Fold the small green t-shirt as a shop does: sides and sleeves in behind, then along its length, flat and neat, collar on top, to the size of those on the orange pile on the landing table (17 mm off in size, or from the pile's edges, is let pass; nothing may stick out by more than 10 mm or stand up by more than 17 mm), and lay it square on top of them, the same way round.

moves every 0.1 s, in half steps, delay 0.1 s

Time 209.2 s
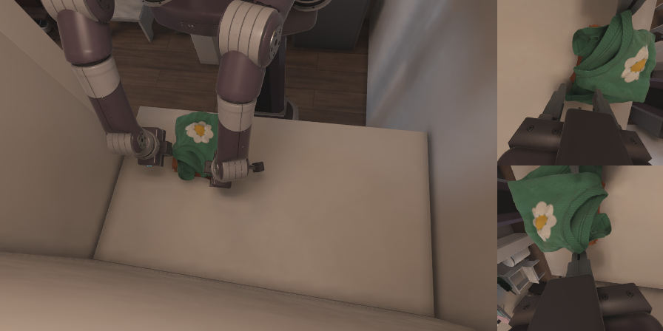C570 R425699329502596528493528404003e427586350 L458710317467591526513477596052e494601337

L493518505501500498500
L496516505
L496516505
L496514505500500500500
L497512503
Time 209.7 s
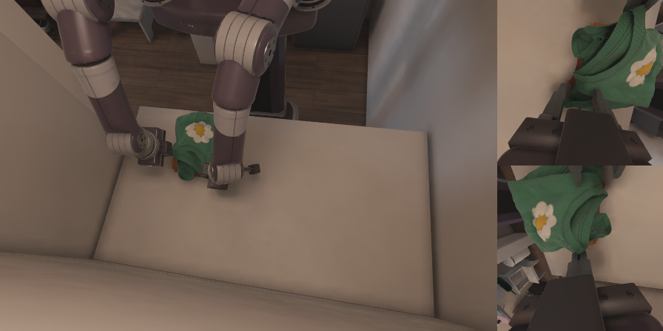C570 R425699329502596528493528404003e427586350 L456714318468591527513476596052e492605337

L499512504
L499510504
L500506503
hold
hold
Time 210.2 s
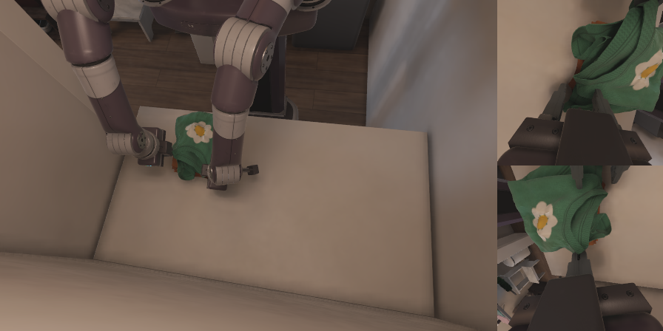C570 R425699329502596528493528404003e427586350 L455717319469591527513475596052e491607337

hold
L503500503500500500496
L503502505498500499500
L502502507498500499496
L502502507
L502502507500500500496
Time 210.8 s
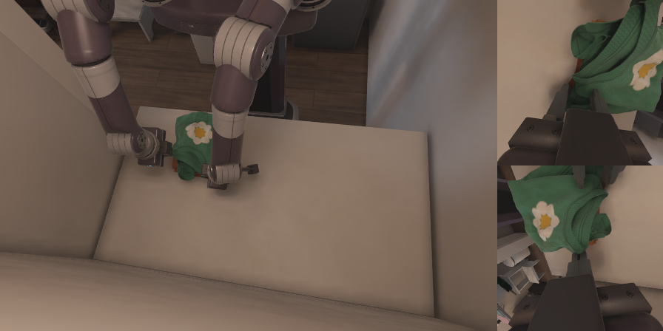C570 R425699329502596528493528404003e427586350 L455718319469591527513476596044e491607337

L502502507
L504502508500500500496
L504502508
L503502505500500500496
L502500504
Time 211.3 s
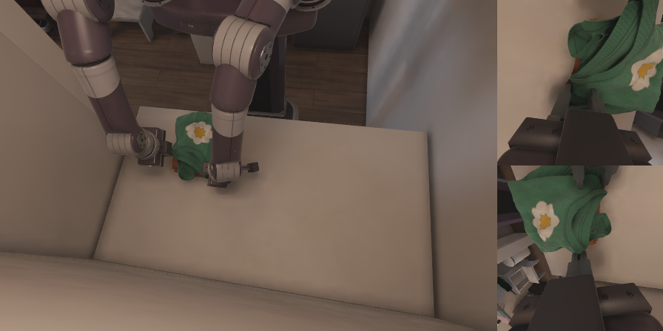C570 R425699329502596528493528404003e427586350 L455718321469591527512476596036e491607337

L503500505500500500496
L502500507
L502500507499500502496
hold
L503500505500500500496
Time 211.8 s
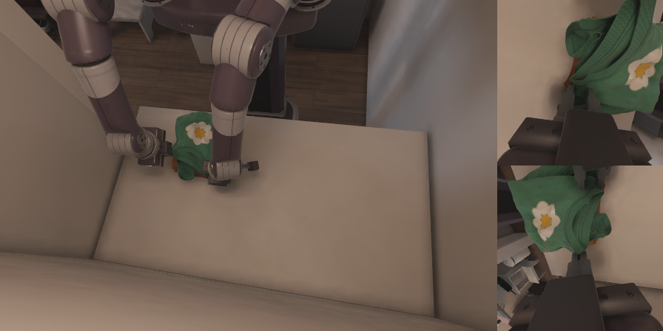C570 R425699329502596528493528404003e427586350 L455718322469591527513476596024e491607338

hold
L503500503500500500496
hold
L502500501500500500496
hold
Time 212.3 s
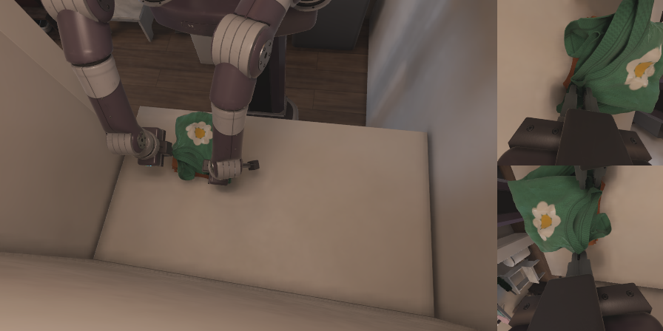C570 R425699329502596528493528404003e427586350 L455718322469591527512476596016e491606338

L502498501500500500497
hold
L503496503500500500497
L505492504
L505488504500500497500
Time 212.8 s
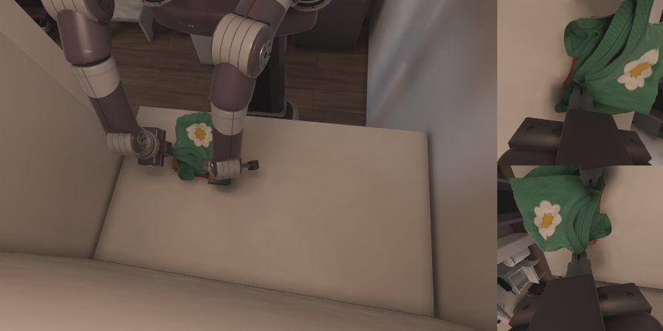C570 R425699329502596528493528404003e427586350 L455718322469591527512476596003e491606338

L506486502
L506484502498502496497
L506484505
L506482505498500496500
L507480504498500496506
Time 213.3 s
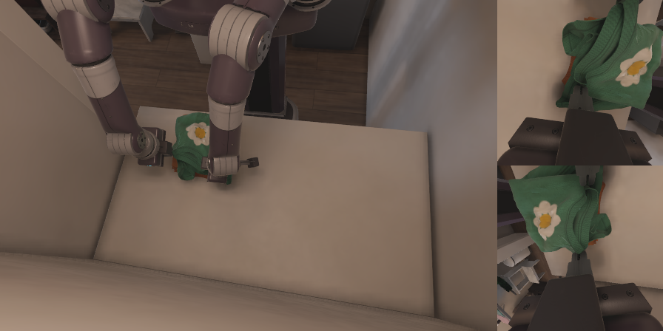C570 R425699329502596528493528404003e427586350 L456714323472592526512477596002e490601339

L507480504498502496500
L506482505500502497500
L506482505501500496500
L505482504499500494500
L505484504498502496500
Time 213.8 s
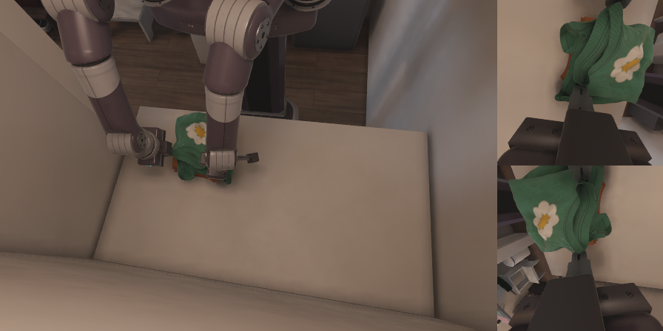C570 R425699329502596528493528404003e427586350 L458709323476594525512477597003e490596340

L506486505
L506486502500500497500
L506490502500500497500
hold
L503498503
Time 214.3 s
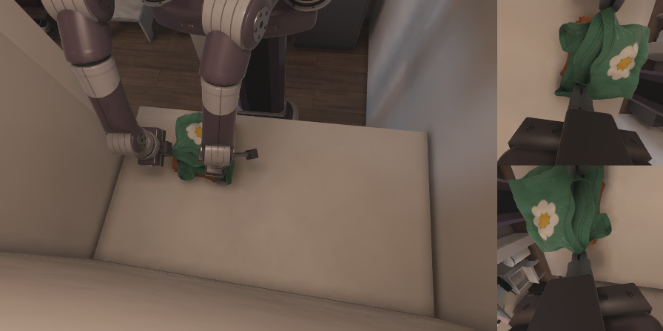C570 R425699329502596528493528404003e427586350 L459705324479595525512477597003e490593341

hold
hold
R502494504499502502500 L503494505498500499500
R502488510496502502500 L504488508497500497500
R501486514 L505484509497502495500
R503484515494500501500 L507484514495502493500
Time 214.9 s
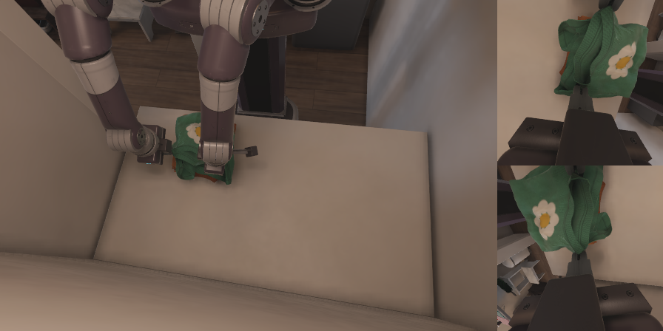C570 R425698330502597526492526404003e427584351 L459704325480595523512479597003e489591342

R503484513494502501500 L507482511495502493500
R503482515496502502500 L507482514496500492500
R503482515496502502500 L505480512496500492500
R503480515494502501500 L507478514495502493500
R503478515494502501500 L507476514495502493500
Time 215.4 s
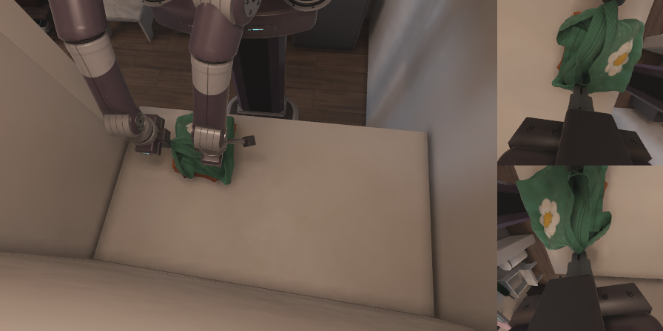C570 R425694333501598521490521403003e427578355 L460699327487597519512482598003e488584346

R503478515493502502500 L507476514495502491500
R503478515493502502500 L507476514495502491500
R503476515493502502500 L507474514495502491500
R503474515493502502500 L507472514495500491500
R504472517493502499500e496474536 L507472516495502491500
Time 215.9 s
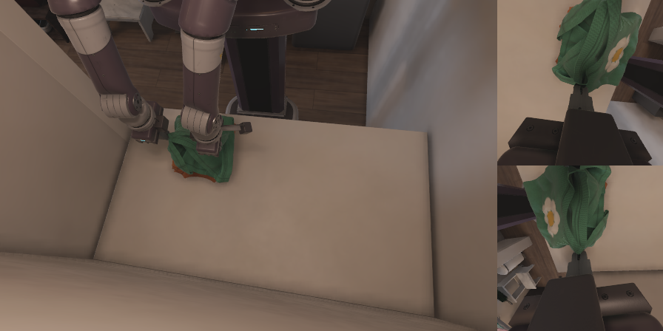C570 R425687337500599515488515402003e428570361 L462692331495599515512486598003e486577351

R504472517493502499500e498474537 L506470515493502489500
R504472517493502502500e499474533 L506470515493502489500
R504470514493502502500e498470527 L506468515493502489500e493486515
R504470514494500501500 L507470514494500492500
R504468514493500499500 L506466515494500498500
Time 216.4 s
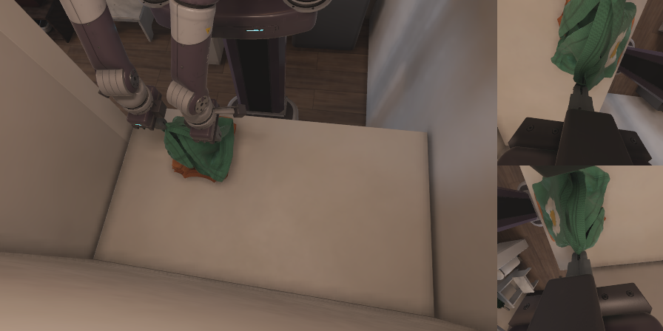C570 R426680341500600508486508401003e428563369 L463684334505600509513491599002e485570358

R506466515493500499500 L506464515493500502500
R506466515493500502500 L504464517495500503500
R507466514493500502500 L504466517495500506500
R505464512493500499500 L504464517495500506500
R504464511493500499500 L504462514493500505500
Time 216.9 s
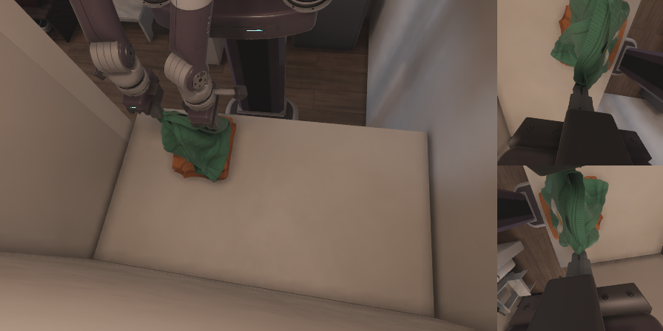C570 R427671344500600501486501401003e429555379 L463675338502600503513497599002e489561365

R504464508492500501500 L505462512493500505500
R505462504492500501500 L504462511493500505500
R504462501492500501500 L504462508493500505500
R504464498492500501500 L505462504493500505500
R502464494489500501500 L503462500492500506500
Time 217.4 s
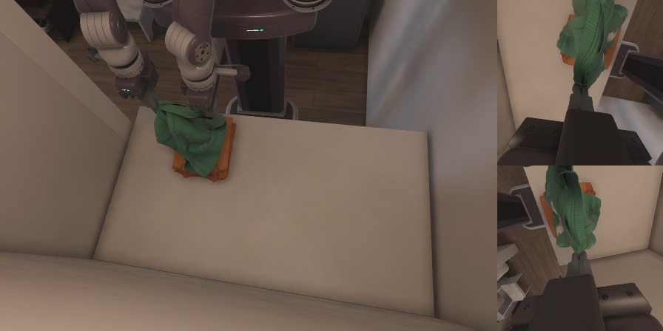C570 R427660345499600492486492401003e430547392 L464663341496600496513505599003e495551375

R503462490489500501500 L504462495492500506500
R503462487489500501500 L504462493492500506500
R503464487489500501500 L503460487491500508500
R503464484489500501500 L503460484491500508500
R501464483489500501500 L503462484489500507500
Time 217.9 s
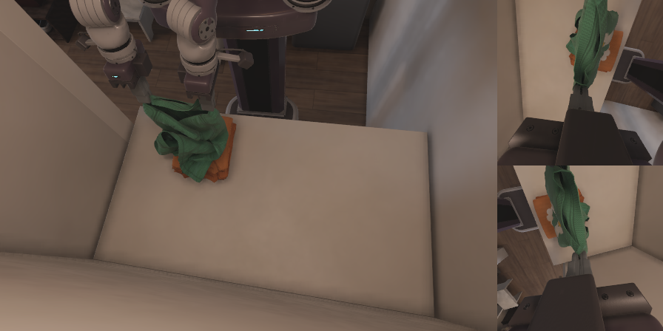C570 R427650342499598481487481403003e430543401 L464653338489599487512514598003e502545381

R501464483489500501500 L501464483489500507500
R501466483489500501500 L501462483491500508500
R502466481489500501500 L502464481491500508500
R502468481490500500500e498484512 L502466481491500505500e506498508
R502468481490500500500e498486509 L501466480491500505500e511496514
